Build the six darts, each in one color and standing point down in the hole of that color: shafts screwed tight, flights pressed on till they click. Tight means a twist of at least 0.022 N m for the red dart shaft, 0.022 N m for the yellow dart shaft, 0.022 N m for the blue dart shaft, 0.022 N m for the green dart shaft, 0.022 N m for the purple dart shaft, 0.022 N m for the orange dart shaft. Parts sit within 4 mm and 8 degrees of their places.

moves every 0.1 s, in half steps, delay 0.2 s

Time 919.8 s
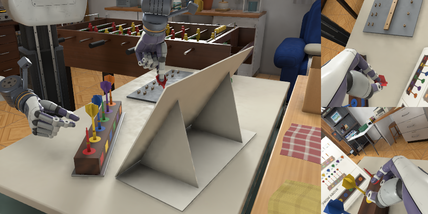C524 R443586425596528497497500400007t515531624i515563626m507543574r490540566l478539559e321568479 L498567458513597481538477410000t515468625i518453624m506454563r490457556l478458551e495506523

L471500467498462509500t505483495i501514494
L471500467497462507500t505484495i502512495
L470500465497462507500
L470500465495462507500i502511495
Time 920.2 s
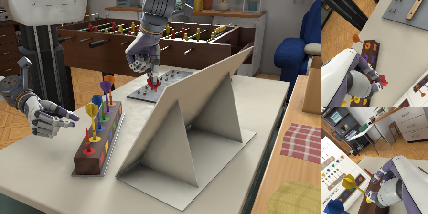C524 R443586425596528497497500400007t515531624i515563626m507543574r490540566l478539559e321568479 L492566451512598483563479425000t515468625i517453624m506454563r490457556l478458551e486507516

L470500465496460509500t505482494i502513494
L473500467496462509500t505484495i502512495e452494473
L471500467496462509500t505483495e447494472
L469500468497462507500t505481494i500515493e473496487
